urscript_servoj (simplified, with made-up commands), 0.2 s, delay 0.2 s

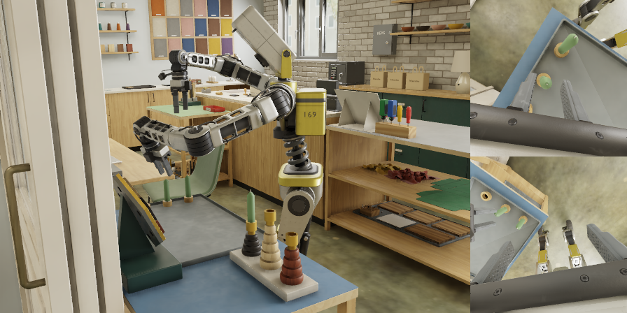R joints 113 13 -93 75 -69 98 -117, 465 -23 1183, 0 0 -100, 0 -100 0, 110. L joints 65 39 -64 78 94 -94 97, 478 172 964, -21 -36 -91, -87 50 1, 38. Torso joints 473. Base. Camera -126 1788 1417, 19 -95 -23, -98 -19 -3
right: servoj([1.9785, 0.2236, -1.6169, 1.3111, -1.1969, 1.7143, -2.0359])
right: rq_move(0)
left: servoj([1.1365, 0.6749, -1.1126, 1.3698, 1.6400, -1.6320, 1.6874])
left: rq_move(167)
set_torso([0.473])
set_base([0.000, 0.000, 0.0000])

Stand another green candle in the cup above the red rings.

right: servoj([1.9781, 0.2231, -1.6169, 1.3096, -1.1967, 1.7146, -2.0366])
left: servoj([1.1150, 0.6735, -1.1145, 1.3620, 1.6276, -1.6064, 1.6703])
set_base([0.000, 0.000, 0.0003])
